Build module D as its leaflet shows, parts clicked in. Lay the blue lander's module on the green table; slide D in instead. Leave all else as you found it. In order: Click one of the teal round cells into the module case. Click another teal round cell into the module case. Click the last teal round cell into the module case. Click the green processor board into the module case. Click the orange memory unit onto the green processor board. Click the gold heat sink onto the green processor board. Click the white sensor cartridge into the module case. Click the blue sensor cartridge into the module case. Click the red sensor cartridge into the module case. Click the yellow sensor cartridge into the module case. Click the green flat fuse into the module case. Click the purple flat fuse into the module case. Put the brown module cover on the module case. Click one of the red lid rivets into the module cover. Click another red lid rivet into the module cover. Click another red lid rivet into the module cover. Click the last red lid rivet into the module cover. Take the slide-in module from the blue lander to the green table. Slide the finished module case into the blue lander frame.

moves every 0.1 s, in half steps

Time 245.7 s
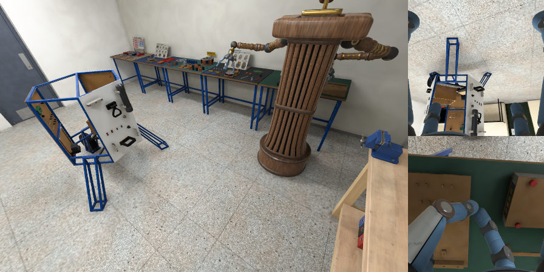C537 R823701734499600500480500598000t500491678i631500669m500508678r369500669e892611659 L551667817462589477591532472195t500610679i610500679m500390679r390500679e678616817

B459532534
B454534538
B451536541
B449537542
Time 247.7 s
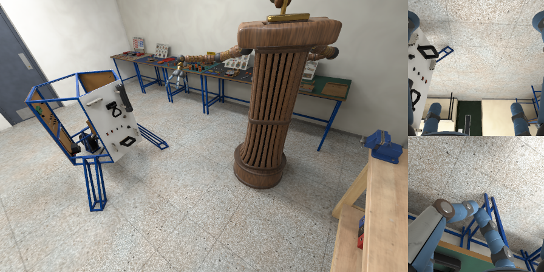C537 R692701729500600500439500579000t500491678i631500669m500508678r369500669e788611692 L411668685476590463594531515195t500610679i610500679m500390679r390500679e527616741

B465552541
B467550540
B469547538
B473541534
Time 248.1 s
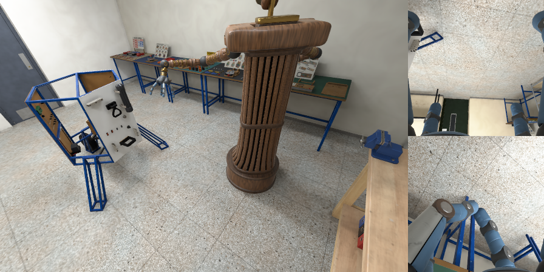C537 R655701723500600500430500571000t500491678i631500669m500508678r369500669e754611698 L381668645481590461592531526195t500610679i610500679m500390679r390500679e489616714

B478535527
B483526521
B489517514
B495507506
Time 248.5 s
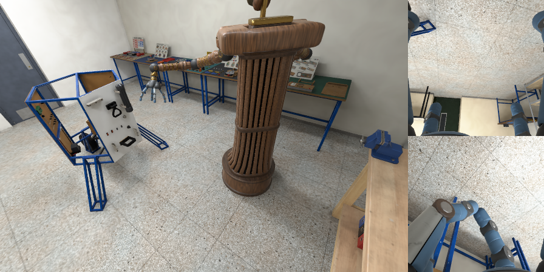C537 R635701717501600500425500566000t500491678i631500669m500508678r369500669e736611699 L367668621484590460590531532195t500610679i610500679m500390679r390500679e471616698

B499505504
B498512508
B495522514
B493531520
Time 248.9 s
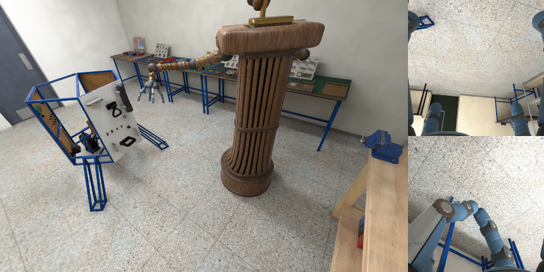C537 R628701718499600500423500564000t500491678i631500669m500508678r369500669e728611701 L364666614484590458588532534195t500610679i610500679m500390679r390500679e463616693

B491539526
B488545530
B487549533
B487552536
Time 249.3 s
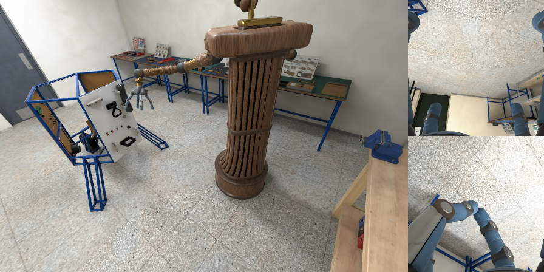C537 R597701712500600500418500557000t500491678i631500669m500508678r369500669e699611706 L343668585488590458585531542195t500610679i610500679m500390679r390500679e436616673

B486554538
B486555538
B486554537
B487551535
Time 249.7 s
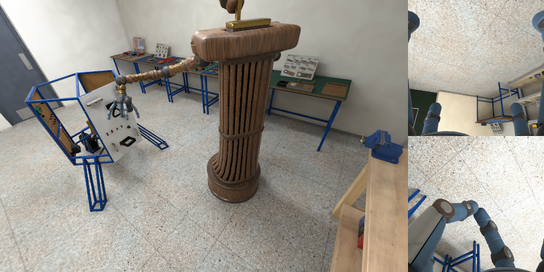C537 R565701704500600500412500548000t500491678i631500669m500508678r369500669e663611708 L325668551493590457580531551195t500610679i610500679m500390679r390500679e405616645

B488546532
B490540527
B492533522
B494525517
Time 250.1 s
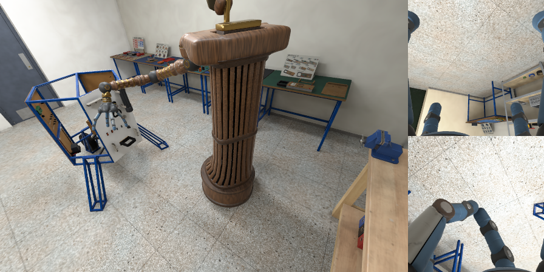C537 R534701693501600500408500539000t500491678i631500669m500508678r369500669e636611707 L310668517497590456575531559195t500610679i610500679m500390679r390500679e384616622

B496516512
hold
B501505504
B502512508
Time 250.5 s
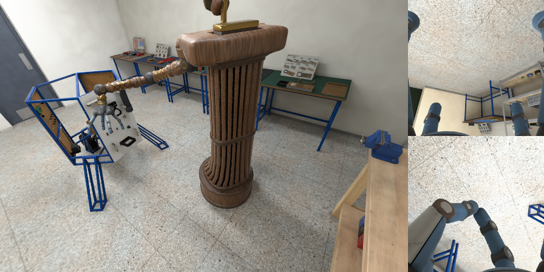C537 R527701690500600500407500537000t500491678i631500669m500508678r369500669e628611707 L308668509498590456573531561195t500610679i610500679m500390679r390500679e379616616

B502521514
B503530519
B504539525
B505545529
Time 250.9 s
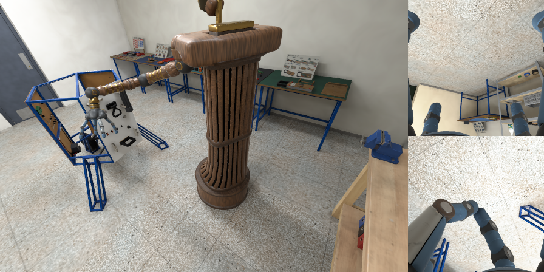C537 R508701686500600500405500531000t500491678i631500669m500508678r369500669e607611708 L300668492501590456569531565195t500610679i610500679m500390679r390500679e364616602

B505549533
B505553535
B505555536
B505555537
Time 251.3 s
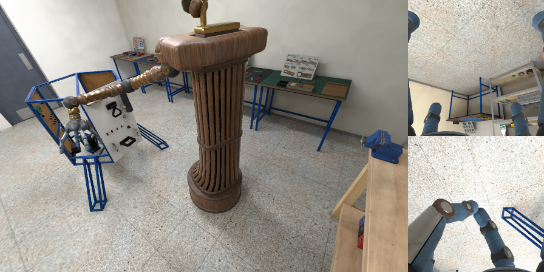C537 R477701676500600500403500522000t500491678i631500669m500508678r369500669e570611708 L289668464505590456563531571195t500610679i610500679m500390679r390500679e339616576

B505554537
B505552535
B504548532
B504543529
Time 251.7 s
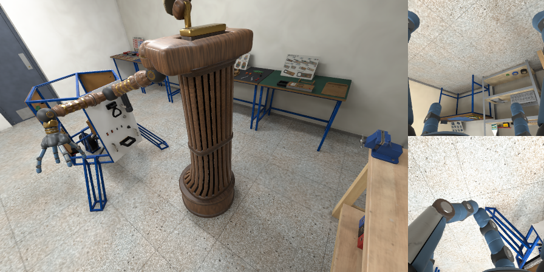C537 R443701661500600500401500511000t500491678i631500669m500508678r369500669e533611703 L279668429510590457555531578195t500610679i610500679m500390679r390500679e318616547

B504536524
B503527519
B502519513
B501510507
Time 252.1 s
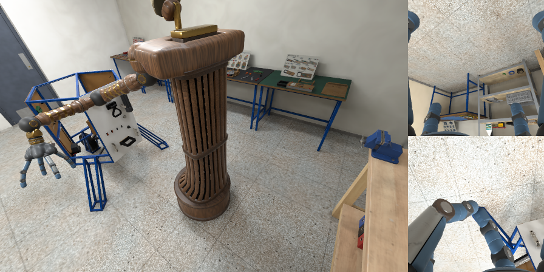C537 R422701650501600500400501504000t500491678i631500669m500508678r369500669e512611699 L275668406513590458549531581195t500610679i610500679m500390679r390500679e307616531

B501505504
B504509507
B510518513
B514528520
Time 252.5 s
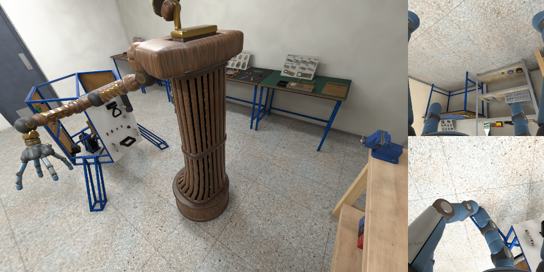C537 R418701648500600500400500502000t500491678i631500669m500508678r369500669e503611698 L276666402513590458547532582195t500610679i610500679m500390679r390500679e302616525

B518537527
B521545532
B524550536
B525553538
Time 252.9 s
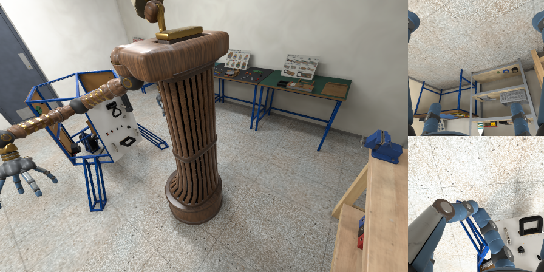C537 R388701637500600500400500493000t500491678i631500669m500508678r369500669e467611694 L269668379517590459540531586195t500610679i610500679m500390679r390500679e284616502

Rm500498498 B525554539
B525554540
B525553539
B523549536
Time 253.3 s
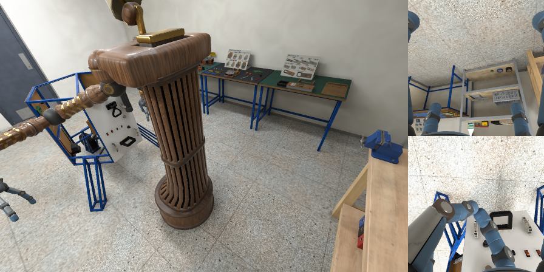C537 R347701614500600500402500480000t500492678i631500669m500509678r369500669e422611684 L264668342523590462528531591195t500610679i610500679m500390679r390500679e265616471

B520543532
B517536527
Rm500497499 B514528521
B509519514
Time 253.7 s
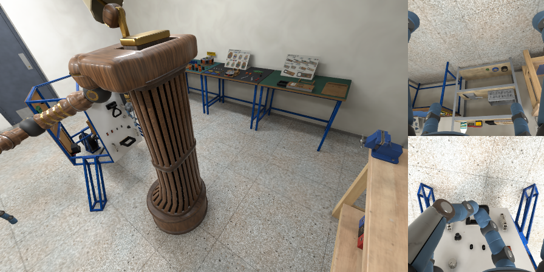C537 R325701599501600500404501472000t500492678i631500669m500509678r369500669e393611674 L264668321526590465521531593195t500610679i610500679m500390679r390500679e253616448

Rm500496498 B504509507
hold
hold
hold
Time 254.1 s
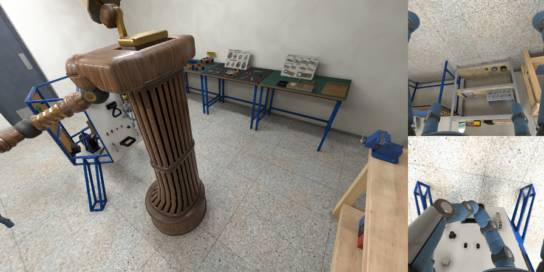C537 R321701596500600500404500470000t500492678i631500669m500508678r369500669e389611672 L265668317526590465519531593195t500610679i610500679m500390679r390500679e252616445

hold
hold
hold
hold
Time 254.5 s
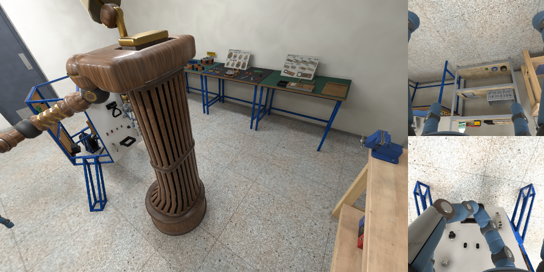C537 R320701596500600500404500470000t500492678i631500669m500508678r369500669e389611672 L264668317526590465519531593195t500610679i610500679m500390679r390500679e252616444

hold
hold
hold
Rt500490504i501500499m500508503r499500499
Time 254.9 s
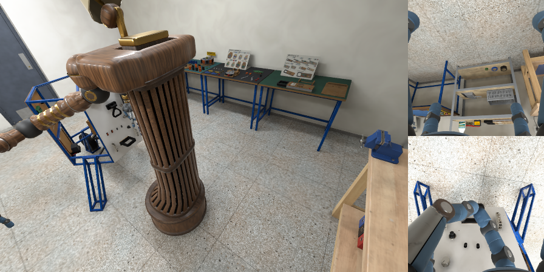C537 R321701596500600500404500470000t500492678i631500669m500508678r369500669e389611672 L265668317526590465519531593195t500610679i610500679m500390679r390500679e252616445

Rt500459510i503500497m500547511r497500497
Rt500411504i505500495m500596503r495500495
Rt500392483i506500494m500611486r494500494
Rt500417473m500589472
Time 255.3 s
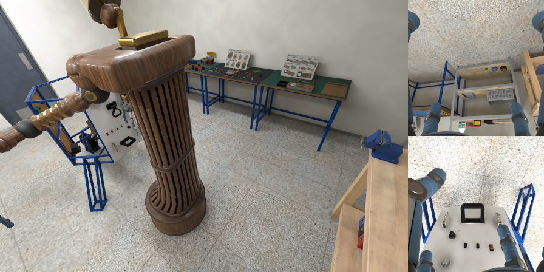C537 R321701596500600500404500470124t500428688i634500665m500571689r366500665e389611672 L264668317526590465519531593195t500610679i610500679m500390679r390500679e252616445

Rt500461480m500548476r497500497
Rt500484488
Rt500492493m500506495
hold
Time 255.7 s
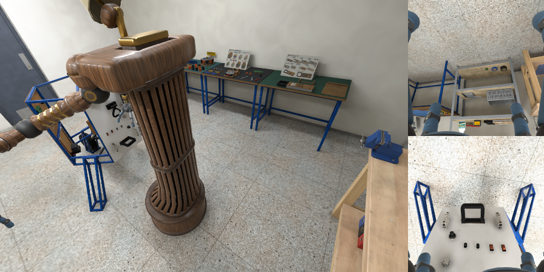C537 R321701596500600500404500470195t500364661i638500662m500638663r362500662e389611672 L264668317526590465519531593195t500610679i610500679m500390679r390500679e252616445

hold
hold
R500506500t500506505i496500502m500496502r504500502 L503500518503504499500
R497512501t500512510i490500505m500489505r510500505 L502502539506508500500
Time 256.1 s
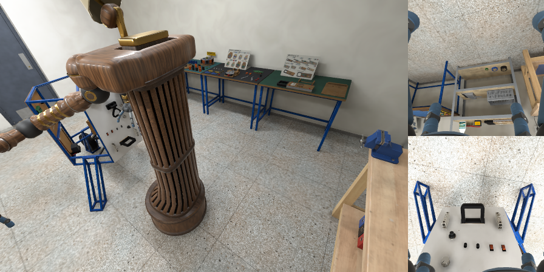C537 R320701596500600500404500470195t500364660i637500662m500638662r363500662e389612672 L265668318526590465520530593195t500610679i610500679m500390679r390500679e252616446

R497516503t500512510i487500507m500487507r513500508 L501504561509512499500
R496516501t500510508i488500507m500488507r512500508 L501508580514518496500e496504564
R494520500t500504503r510500507 L499510592516520497500e498502571
R491524501i495500504m500495504 L499510599516520497500e500502576
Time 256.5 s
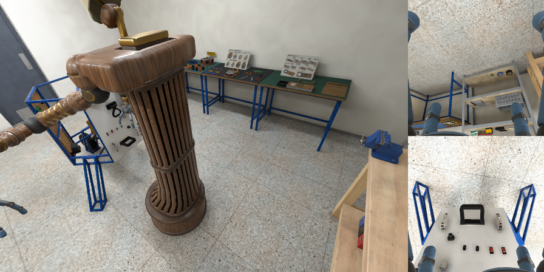C537 R319706596500600500404500470195t500378671i623500670m500623670r377500671e388614671 L264670335523593470533522592195t500610679i610500679m500390679r390500679e252617459

R491528501t500502501i496500503m500496503 L498510601516520495500e503502575
R489532501t500503502 L498510601518522496500e505502573
R489534503t500499499r502500501 L498510601518522496500e508500572
R489536503t500502501i494500503m500494503r507500503 L498512601518520496500e510500571
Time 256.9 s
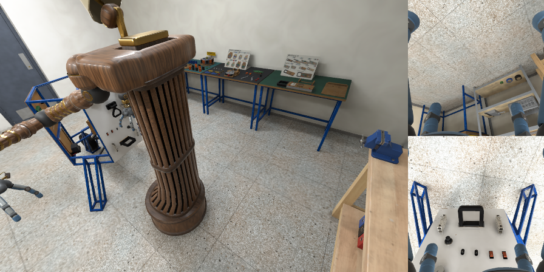C537 R316713596501600500404501470195t500380672i620500673m500620673r381500673e386618669 L263673358521595477549510587195t500610679i610500679m500390679r390500679e253618476

R487536502t500501501i499500501m500499501r501500500 L499510599518520496500e513498570
R487536500t500502501i497500501m500497501r502500501 L499510599518520496500e515496570
R487538500t500505502i493500503m500493503r506500502 L498510601518522496500e518494571
R485538501t500500501i502500499m500502499r497500499 L498512601518522496500e521494570
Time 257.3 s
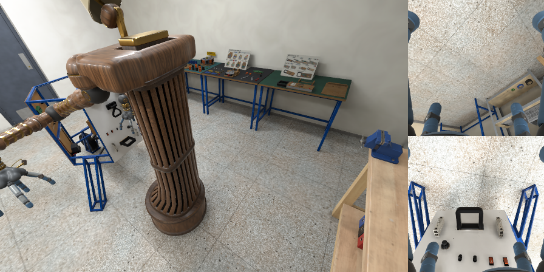C537 R312722596501600500404501470195t500382673i615500675m500615675r385500675e383622667 L262676380521597485563498578195t500610679i610500679m500390679r390500679e257618493

R485536501 L496512600519520494500
R487538500m500505498 L496512600519520494500
R487538502r498500499 L498512601518522496500
R487538502 L499512599518522496500e529486566
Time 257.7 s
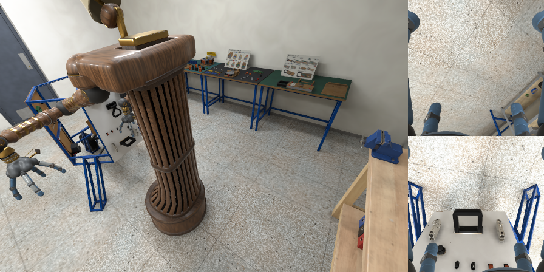C537 R309730597501600500404501470195t500381674i619500674m500619674r381500674e381626664 L261679400523597493573488567195t500610679i610500679m500390679r390500679e263618509

R487536502 L497512598518520496500
R485536499 L494510599520520496500
R485538499 L496512600520522496500
R485538501 L496512600518522496500
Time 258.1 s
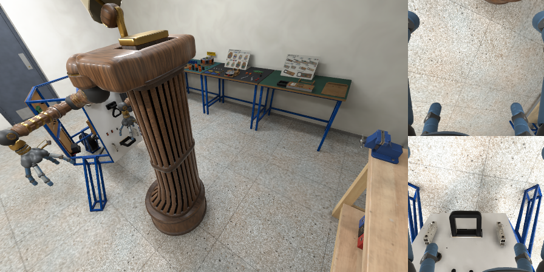C537 R305738597501600500404501470195t500380674i619500673m500619674r381500674e378631660 L260681423525597502583478551195t500610679i610500679m500390679r390500679e271615523

R483536501e482514485 L497512598518522496500e537482559
R484536499 L497512598518522496500e526454555
R483536501 L497512598518520496500e522440554
R483536501 L494512599518520496500e528454549
